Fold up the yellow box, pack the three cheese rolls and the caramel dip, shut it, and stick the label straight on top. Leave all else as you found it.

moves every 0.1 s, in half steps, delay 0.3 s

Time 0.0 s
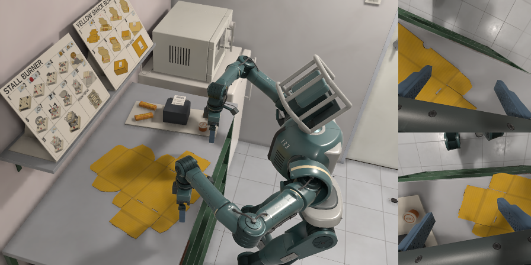C541 R527788586500600500489500401110e560743652 L499802493500600500490500401110e548758438

hold
R500494500 L500494500
R500482500e500482500 L500482500e500482500
R500464500e500464500 L500464500e500464500
R500450500e500452500 L500450500e500454500
R500446500e501452498 L500446500e500452500
R500454500e500456500 L500454500e500456500
R500456500e500456500 L500456500e500456500
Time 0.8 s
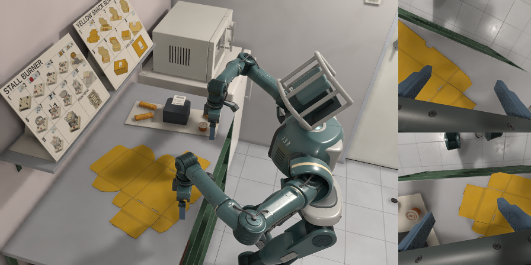C541 R527783586500600500489500401110e560739652 L499797493500600500490500401110e548754438

R500460500e500458500 L500460500e500458500
R500470500e499464502 L500472500e501462498
Re499482502
hold
hold
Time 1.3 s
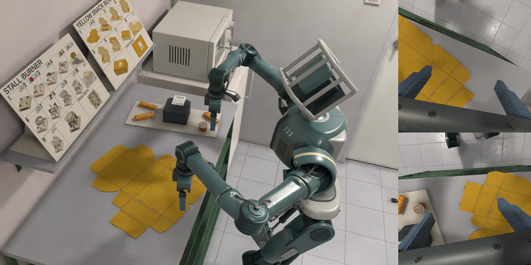C541 R527771586500600500489500401110e561728652 L499786493500600500490500401110e548743438

L500496500
hold
B500499501
B502495507
B504488517
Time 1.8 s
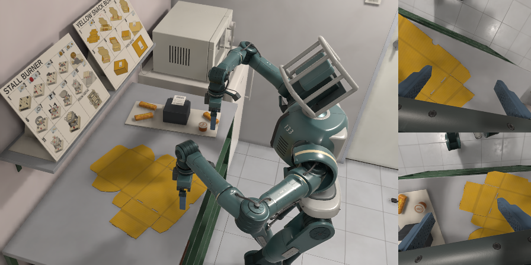C541 R527770586500600500489500401110e560725652 L499785493500600500490500401110e548740438

B507480528
B510474536
B512469542
B512467546
B512466548
